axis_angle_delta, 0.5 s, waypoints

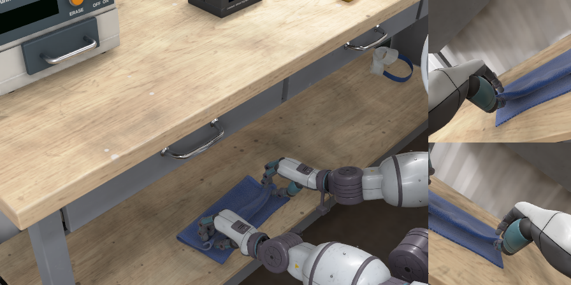R 650 33 46, 55 7 -83, 82 10 56, 15, tips 22 40 153, 30 75 154, 6 76 154. L 628 293 43, 55 6 -83, -83 -11 -55, 15, tips 21 -40 153, 30 -75 154, 6 -76 155. Camera -115 1055 1218, 55 -56 -62, -71 -71 1

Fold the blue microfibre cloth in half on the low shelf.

right position: -2.6 -0.3 0.4; rotation: -0.12 0.99 -0.01 18.6; gripper: 5.3; thumb: 0.0 -2.0 0.0; index: 0.0 2.0 0.0; middle: 0.0 2.0 0.0
left position: -2.7 -0.3 0.4; rotation: -0.11 0.99 -0.01 19.2; gripper: 5.2; thumb: 0.0 1.9 0.0; index: 0.0 -2.0 0.0; middle: 0.0 -2.0 0.0
